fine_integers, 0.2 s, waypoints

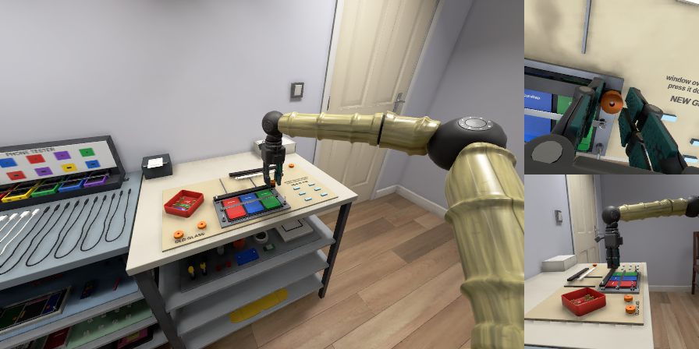R 812 -82 65, 0 0 -100, 27 -96 0, 32. Camera 141 -5 475, 87 -4 -50, -5 -100 0
81236,-8167,6494,-31131,-4215,-39,3207

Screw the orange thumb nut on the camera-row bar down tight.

81237,-8161,6488,-31360,-1830,-36,1808
